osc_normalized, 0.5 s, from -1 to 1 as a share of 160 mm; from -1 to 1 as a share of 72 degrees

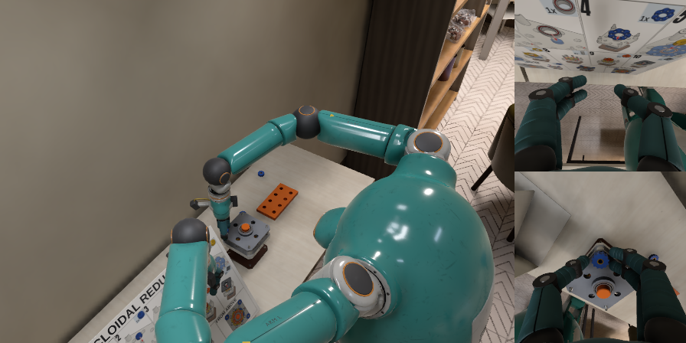R 456 83 126, 0 0 -100, 67 -74 0, 28, tips 0 -24 146, 12 21 147, -12 21 147. L 314 322 218, -1 -1 -100, -1 -100 1, 39, tips 0 29 145, 12 -27 147, -12 -27 147. Base. Camera -83 642 1082, 43 -59 -69, -82 -58 -2

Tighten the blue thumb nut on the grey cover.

[0.003, -0.003, 0.000, 0.000, -0.002, 0.819, 0.52, 0.000, 0.006, 0.000, 0.000, 0.007, 0.000, 0.000, -0.006, 0.000, 0.000, 0.000, 0.000, 0.000, 0.000, 0.000, 0.38, 0.000, 0.000, 0.000, 0.000, 0.000, 0.000, 0.000, 0.000, 0.000, 0.000, 0.000, 0.000]
